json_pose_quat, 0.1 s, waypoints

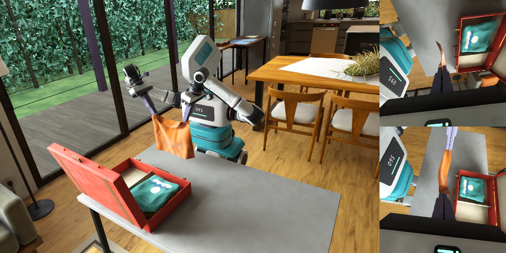R 395 -133 1123, -1 53 -85, 100 3 1, 2. L 388 80 1125, 3 -41 -91, 100 3 1, 2. Base. Camera 1317 820 1672, -71 -55 -45, -58 81 -7
{"right": {"position": [0.395, -0.133, 1.123], "rotation": [0.195, -0.668, -0.692, -0.195], "gripper": 0.002}, "left": {"position": [0.388, 0.080, 1.125], "rotation": [0.154, 0.682, 0.701, -0.140], "gripper": 0.002}, "base": [0.000, 0.000, 0.000]}

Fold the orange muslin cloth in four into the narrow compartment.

{"right": {"position": [0.400, -0.129, 1.123], "rotation": [0.162, -0.656, -0.700, -0.230], "gripper": 0.003}, "left": {"position": [0.394, 0.086, 1.123], "rotation": [0.185, 0.689, 0.693, -0.104], "gripper": 0.003}, "base": [0.001, 0.000, 0.000]}
